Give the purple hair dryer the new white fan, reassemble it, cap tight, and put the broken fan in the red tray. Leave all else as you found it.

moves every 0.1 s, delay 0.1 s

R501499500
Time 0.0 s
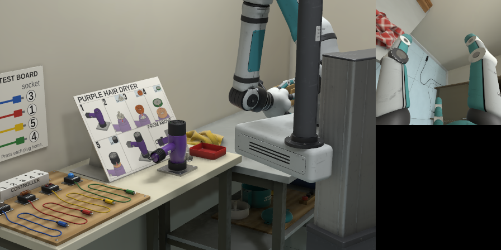C515 R586617728574529561565495424158t500410647i585472647m553573647r447573647l415472647e556500672

R496499503504500503500t500504500i496501500m498497500r502497500l504501500
R487498509509499509500t500507500i493502500m496494500r504494500l507502500
R480498513516501519500t500510500i491503500m494492500r506492500l509503500
R476497515522505532500t500510500i490503500m494492500r506492500l510503500
R475496514524508540500t500509500i490503500m494491500r506491500l510503500
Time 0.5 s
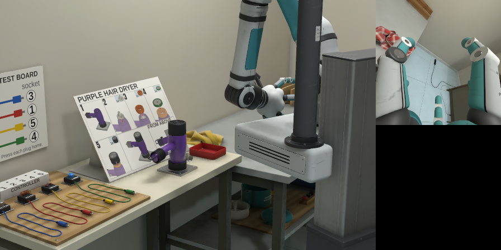C515 R577616734567535566559530425143t500421647i576475647m547564647r453564647l424475647e558498669

R476495511524511543500t500506500i490504500m494491500r506491500l510504500
R477495509522514545500t500505500i490504500m494491500r506491500l510504500
R478495507519516545500t500505500i490504500m493491500r507491500l510504500
R480495503516519544500t500507500i490503500m493491500r507491500l510503500
R480495500514521544500t500508500i489503500m493491500r507491500l511503500
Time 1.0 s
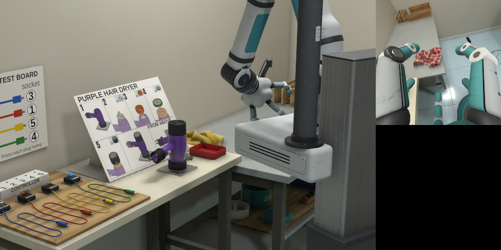C515 R565615738549554568497579439118t500429647i562480647m538552647r462552647l438480647e567493660

R480495499512523544500t500508500i490503500m494492500r506492500l510503500
R481495498510525543500t500508500i496501500m497496500r503496500l504501500
R482495497508527541500t500509500i496501500m498497500r502497500l504501500
R483496498505528540500t500509500
R483497499503529539500t500501500i492503499m495494499r505494499l508503499
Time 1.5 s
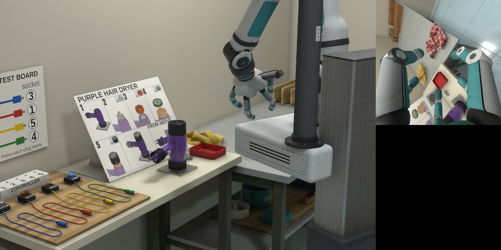C515 R553613737528573562418552477095t500442647i552483647m532544647r468544647l448483647e577489650

R483497500501531537500t500509498i481506496m489484496r511484496l519506496
R483497501499532535500t500502500i501500500m500500499r500500499l499500500
R483498502497533533500t500502500i505498501m503504501r497504501l495498501
R484498502496534531500
R483498502495534530500m503504501r497504501
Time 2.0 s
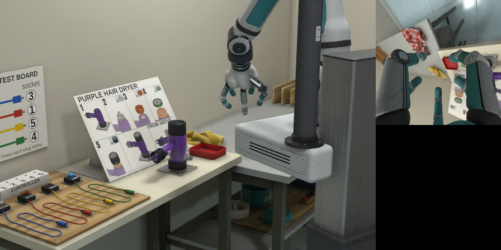C515 R542612737509586551407489535085t500448647i548484647m529540646r471540646l452484647e581488646

R484498502494534528500
R484498502493535526500
R484499503491536524500
R484499503490536523500
R484498503490537522500
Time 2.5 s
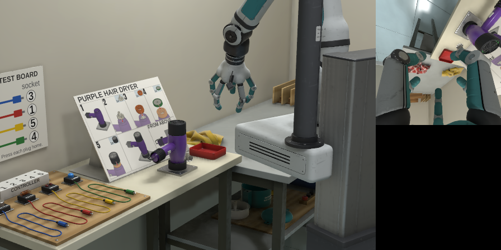C515 R532612738494592538464463586089t500447647i550483647m531542647r469542647l450483647e580488649

R484498503489537520500
R483499503488537517500
R483499503487537514500
R483499503488538512500
R483499503489539510500
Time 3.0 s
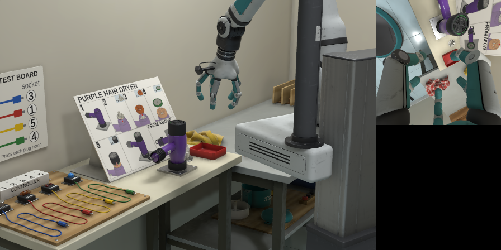C515 R522611739486596524541483590089t500447647i550483647m531543647r469542647l450483647e576490655

R482499503490539508500
R481499503490539506500
R480499503490539505500
R480500504491539504500
R479500504491540503500
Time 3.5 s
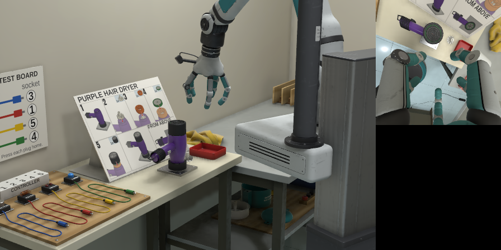C515 R511611741489598515593504538089t500447647i550483647m531543647r469542647l450483647e569493662

R478501504491540502500
R476502504491540501500
R475504505492540499500
R474508505493537498500
R475512505494532498500
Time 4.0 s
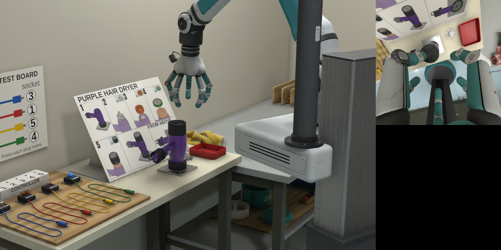C515 R498613743497600505593505463089t500447647i550483647m531542647r469542647l450483647e559499672

R481515504496522498500
R489516502498510499500
R496511500
hold
hold
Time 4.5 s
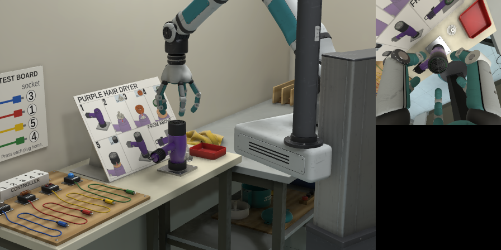C515 R490621745500600500579500439089t500447647i550483647m531542647r469542647l450483647e550507679

hold
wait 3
R503499500
R503498500
hold
hold
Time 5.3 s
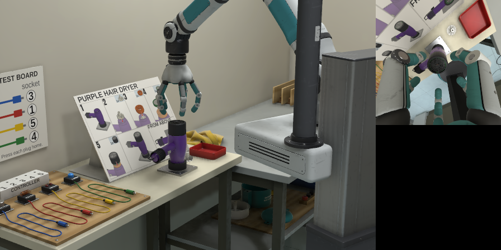C515 R490621745500600500580500439089t500447647i550483647m531542647r469542647l450483647e550507679

R501500500t500501500i500501500l500501500
R501507499t500504500i496502500m498497500r502497500l504502500
R501514498t500505500i495502500m497496500r503496500l505502500
R501517498t500505500r503496500
R501518499t500505500i495502500m497496500r503496500l505502500
R501518499t500505500i495501500m497496500r503496500l505501500
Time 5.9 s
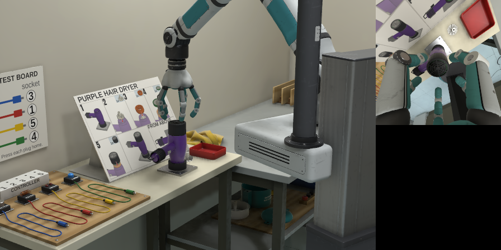C515 R490626744500600500580500439081t500452647i546485647m529540647r471539647l454485647e548509681

R501518499t500506499i492503498m495493498r505493498l508503498
R501516499t500501500i498500500m499499500r501499500l502500500
R502513499t500503500i497501500m498498500r502498500l503501500
R502507500t500506501i496501501m497497501r503497501l504501501
Rt500505500m495493500r505493500
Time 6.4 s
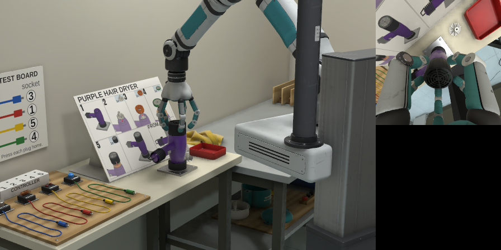C515 R490635744500600500580500439070t500457647i540487647m525535646r475535646l460487647e546512683

Rt500505500i495502500m497496500r503496500l505502500
R501499499t500505500i494502500m497496500r503496500l506502500
Rt500506498i493502498m496495498r504495498l507502498
Rt500514494i481506492m489484492r511484492l519506492
Rt500521490i471509485m483476486r517476486l528509485
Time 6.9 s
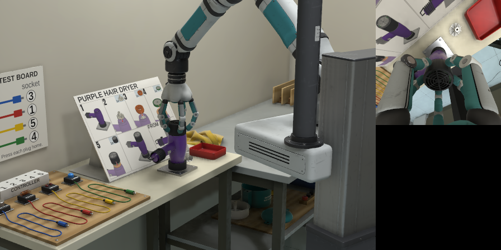C515 R490636744500600500580500439056t500464647i535489647m521529647r479529647l466489647e545513684

R502499499500496500500t500519491i474508487m485479488r515479488l525508487
R502498499500478500500l525507488
R502498499500459500500t500519492l525508488
R502498499500449500500t500520492i473507487m486478488r516479488l526509487
R501498499500447500500t500520491i472507486m485477487r517479487
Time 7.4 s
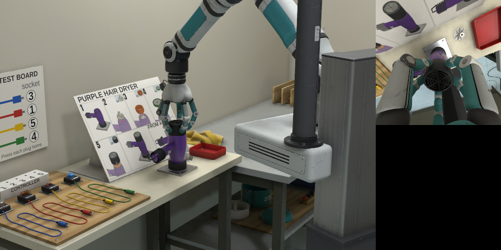C515 R490636744500600500594500467053t500465646i533490646m519528646r480527646l467489646e545513684

R501498499500447500500
R501498499500447500500
R501498499500448500500
R502498499500448501500
R502498499500448501500r515477487l527507486
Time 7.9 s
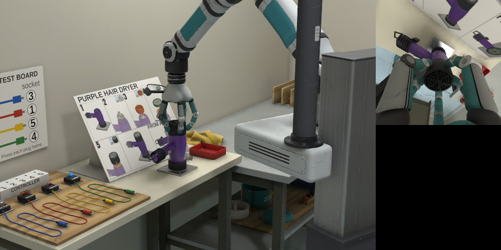C515 R490636744501600500579500561053t500465646i533489646m520528646r481528646l467490646e545513684

R501498499500448500500
R501498499500448500500
R501498499500448500500
R501498499500448500500
R501498499500448500500
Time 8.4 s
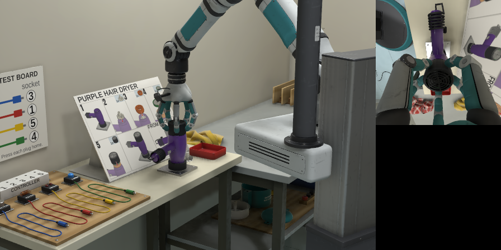C515 R490636744500600500482500598053t500465646i533490646m520528646r480528645l467490646e545513683

R502498499500449500500
R502498499500449500500
R502498499500448500500
R502497499500448500500
R502498499500448500500t500520491m484477486l528507486
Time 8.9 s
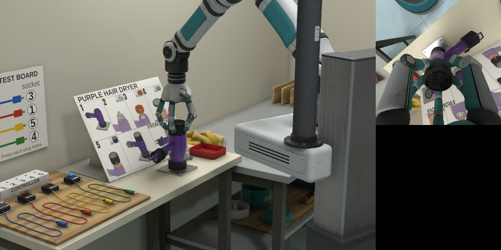C515 R490636744500600500413500549053t500465646i533490646m520528646r480528646l467490646e545512683

R502498499500448500500
R502497499500448500500
R502497499500448500500
R502498499500448500500
R502498499500448500500
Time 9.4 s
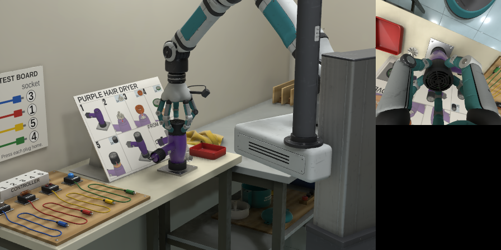C515 R490636744500600500411500454053t500465646i533490646m520528645r480528646l467490646e546512683

R502497499500448500500
R502497499500448500500
R502498499500449500500t500521491i472508486m484476487r517477487l529507486
R502498499500449500500t500516494i478506490m488482491r513482491l522505490
R502498499500448500500t500506499i492502498m496494498r505494498l508502498
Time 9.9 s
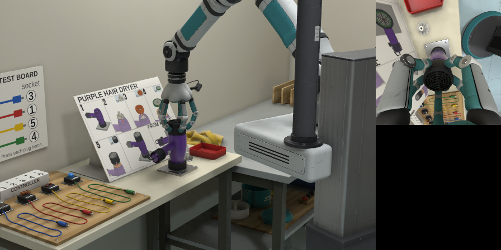C515 R490636744500600500489500401052t500465646i533489646m520528645r480528645l467489646e546512683

R502498499500451500500t500500499i500501500m500501500r499500500l500501500
R502498500500470500500t500500499i501500500r500501500l499500500
R501499500500490500500t500500499m500501499r500501499
Rt500500499i500500499r500501500
R501498499500504500500t500498500i502499500m502502500r499502500l498500500
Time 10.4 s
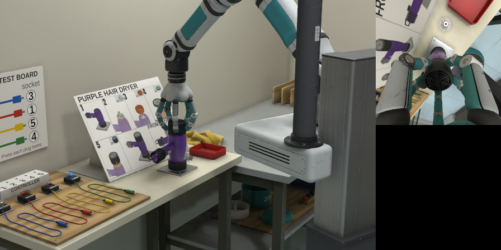C515 R490635744500600500553500415057t500463646i535489647m521530646r479529646l465489646e546512683

R502498499500522500500t500496500i504499500m503503500r497503500l496499500
R502499500500541500500r498503500
R502499500500550500500t500498500i503499500r498502500l497499500
R501499500500551500500m501502501r499502501l498499500
R501499500500551500500t500499501i501499500
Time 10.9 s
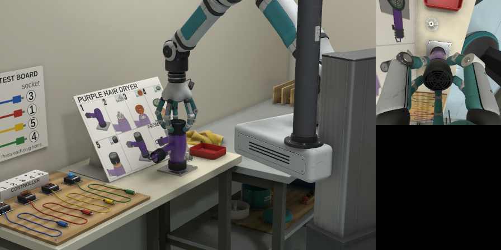C515 R490635744500600500494500400065t500459646i539488646m524533646r476532646l461488646e546512683

R501499500500552500500m501501501
R501499500500552500500i501500500m501501500r499501500
R502499499500552500500
R502499499500551500500
R501499500500551500500
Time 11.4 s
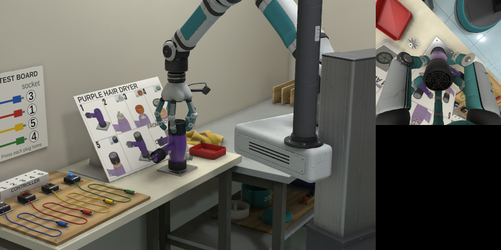C515 R490635744500600500419500441068t500458647i540487646m525534646r475534647l460487646e545512683

R501499500500552500500
R501499500500552500500
R502499500500551501500
R502499499500551501500
R502498499500552500500
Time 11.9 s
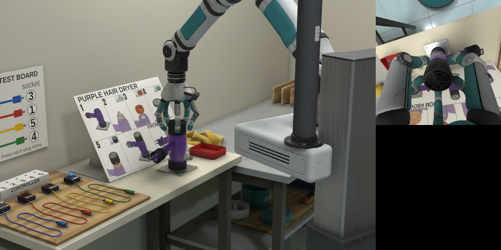C515 R490635744500600500410500543069t500458647i540487646m525535646r475534647l460487646e546512683

R501499500500552500500
R501499500500551500500
R501499500500548500500
R501499500500530500500
hold
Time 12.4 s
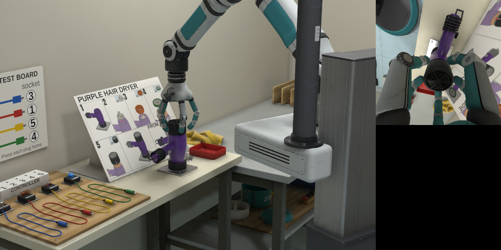C515 R490635744500600500480500598069t500458647i540487646m525535646r475534647l460487646e545512683

hold
hold
R502498499t500504500i497501500m498498500r502497500l503501500
R502498499500498500500t500506500i496501500m498496500r503496500l504501500
Ri496501500l504501500
R501499500500496501500t500504500i496501500m498497500r503496500l504501500
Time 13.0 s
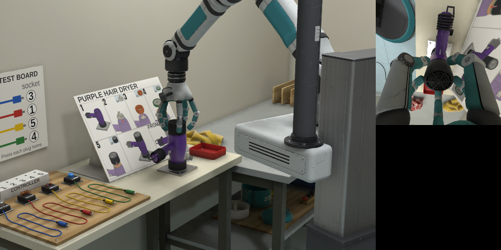C515 R490635744500600500482500598064t500461647i538488646m524533646r476532647l462488646e546512683

R501499500500479501500i496501500m497497500l504501500
R502498500500459500500t500505498i494502498m496496498r504495498l506502498
R501498500500450500500t500510496i487504495m492489495r509489494l513504495
R501499500500449500500t500513494i484505493m490486493r511485492l516506493
R501498500500449500500t500511496i486504495m492488495r510487494l514505495
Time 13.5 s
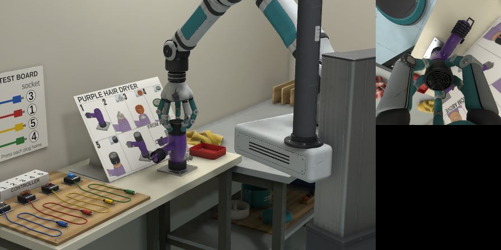C515 R490635744500600500428500570055t500466646i533489646m521529645r478528646l467489646e546512683

R501497499501448500500i487505495r510488495l513505495
R501497499501448500500m492488495
R501498499500449500500
R501498499500449500500
R501498499500449500500
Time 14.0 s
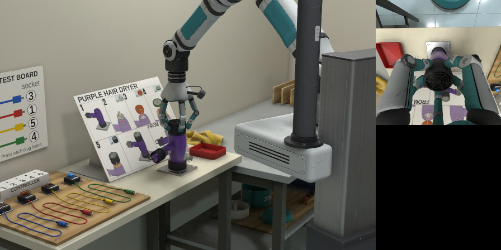C515 R490635744500600500401500489054t500466646i533489645m521529645r478528646l467489646e546512683

R501498499500448500500m493488496r510489495
R501498499500448500500
R501498499500449500500t500510497i488504496m494489496l512505496
R501498499500449500500
R501498499500449500500r509490495
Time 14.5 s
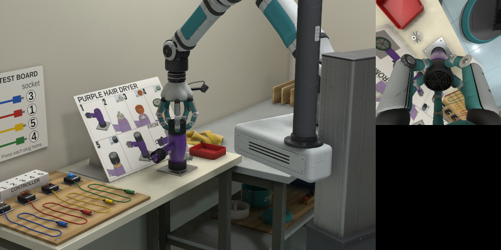C515 R490635744500600500453500412054t500466646i533489646m521529646r479528646l467489646e546512683

R502498498500449500500t500507498i491504497m495492497r506492497l508504497
R502498498500448500500t500502499i497501499m498497499r502497499l503501499
R502498499500452500500t500500499i500501500m500501500r499500500l499500500
R502498499500470500500t500499500i501500500r500501500
Rm500501500r500501500l499500500
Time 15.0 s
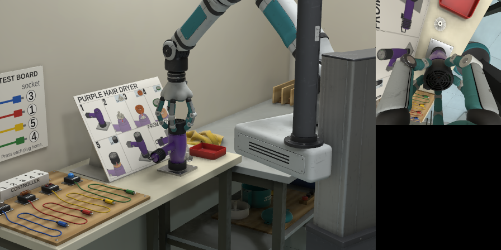C515 R490635744500600500545500411056t500464646i534488646m522529646r478528646l466488646e546512683

Rt500499500i501500500m501501500r500501500
R502499499499504501500t500498500i502499500m502502500r498503500l497500500
R501499499499522501500t500495500i505499500m503504500r497504500l495499500
R501499500500541500500t500494499i505499500
R501499500500550500500t500496499i503500500r499503500
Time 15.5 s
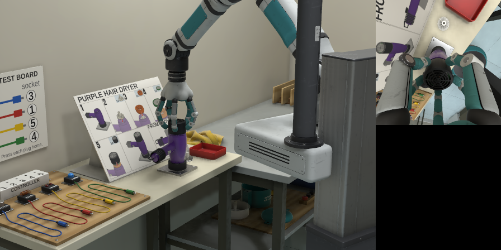C515 R490635744500600500541500409062t500461647i537487646m523532646r476531646l463488646e546512683

R502499500500552500500t500499500
R502499500500552500500r500501500
R502499500500551500500l499500500
R501499500500551500500
R501499499500552500500
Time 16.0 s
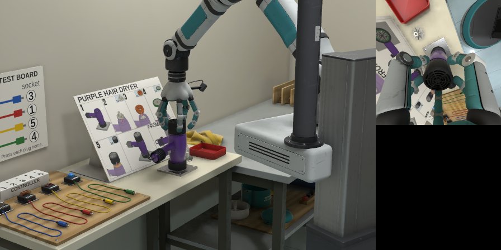C515 R490635744500600500448500415068t500457646i540487646m525534646r475534646l460487646e546512683

R501499499500552500500
R501499500500551500500
R501499500500551500500
R502499500500552501500
R502499500500552501500
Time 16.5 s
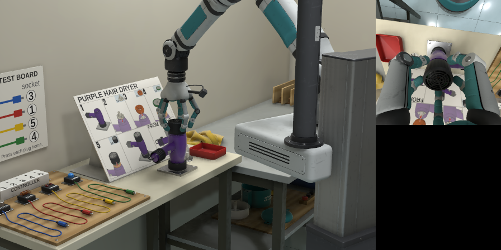C515 R490635744501600500400501496068t500457646i540487646m525534646r475534646l460487646e546512683

R502499499499551500500
R501499499499551500500
R501499500500552500500t500501500i499500500r501499500l501500500
R501499500500552500500t500505500i496501500m498497500r503496500l504501500
R502499500500548500500
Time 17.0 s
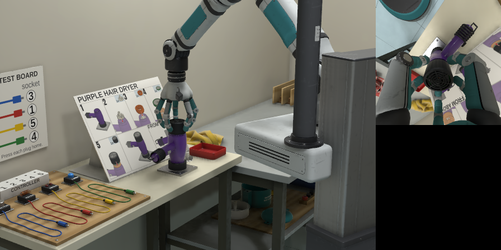C515 R490635744500600500441500581068t500458646i540487646m525534646r475534646l460487646e546512683

R502499500500530501500t500505500i496501500r503496500l504502500
Rt500504500i496501500m498497500r502497500l504502500
R501498499500501500500l504501500
R501499499500496500500m498497500r499500500
R501499500500478500500t500506498i492503498m496494498r505492497l507502498
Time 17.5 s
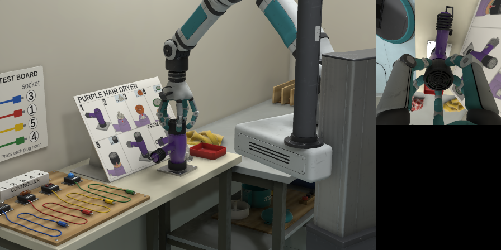C515 R490635744500600500483500599058t500464647i535488646m522531646r478530647l465489646e546512683

R502499500500459500500t500512496i484505494m491487495r511485493l516505494
R502499500500450500500t500514494i482506492m490485493r513483491l518507492
R501498500500448500500t500511496i485505494m491488495r511486494l515506494
R501498499501448500500t500509497i488504495m493490496r509489495l512505495
R501498499501448501500t500508497i489504496m494491496r508490496l510504496
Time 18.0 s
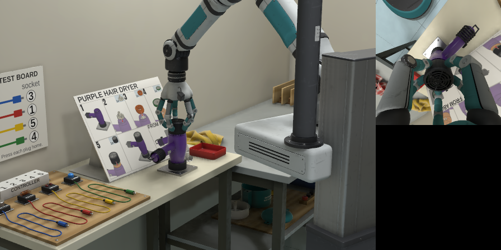C515 R490635744500600500423501564054t500466646i533489646m521529646r479529646l467489646e546512683

R501498499500448500500t500507497i490503496m495491497
R501498500500449500500i491503497m495492497r508491496l509504497
R501498499500449500500t500507498
R501498499500448500500
R501498499500448500500t500508497i490504496m494491496r509490495l511505496
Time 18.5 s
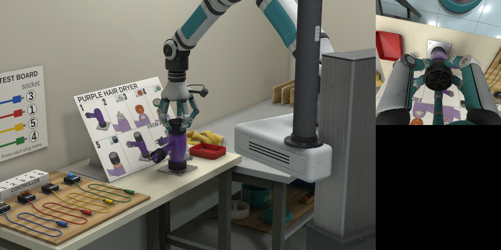C515 R490635744500600500404500471055t500465646i533489646m521529646r479529646l467489646e546512683

R501498499500449500500
R501498499500449500500m495492497r508491496l510504496
R501498499500448500500
R502498499500448501500
R502498499500448501500
